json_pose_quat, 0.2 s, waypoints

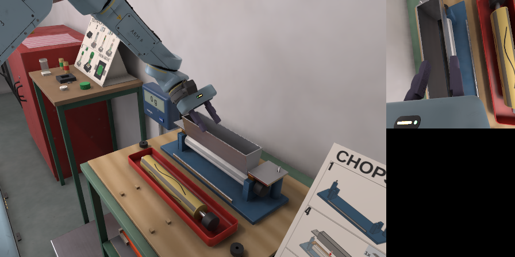R 640 13 171, 15 -72 -67, -98 -1 -20, 35. Base. Camera 213 -495 533, 53 69 -49, 79 -61 1
{"arm": {"position": [0.640, 0.013, 0.171], "rotation": [0.209, 0.620, -0.673, 0.345], "gripper": 0.035}, "base": [0.000, 0.000, 0.000]}

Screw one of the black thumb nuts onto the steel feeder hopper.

{"arm": {"position": [0.620, 0.063, 0.183], "rotation": [0.158, 0.668, -0.672, 0.278]}}
